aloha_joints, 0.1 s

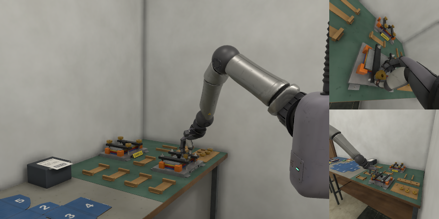R joints 132 26 -46 98 118 -15 -104, 391 -557 928, 0 0 -100, 61 -79 0, 22, tips 13 22 105, 20 55 105, 5 57 105, -8 36 47. Torso joints 809. Base. Camera 337 665 1307, 12 -98 -15, -99 -13 2
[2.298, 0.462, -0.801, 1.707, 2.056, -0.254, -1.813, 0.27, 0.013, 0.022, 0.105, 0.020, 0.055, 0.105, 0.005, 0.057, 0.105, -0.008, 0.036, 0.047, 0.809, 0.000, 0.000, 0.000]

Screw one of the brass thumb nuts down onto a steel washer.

[2.264, 0.456, -0.798, 1.701, 2.091, -0.269, -1.817, 0.08, 0.014, 0.036, 0.101, 0.019, 0.048, 0.104, 0.005, 0.050, 0.103, -0.008, 0.036, 0.047, 0.809, 0.000, 0.000, 0.000]
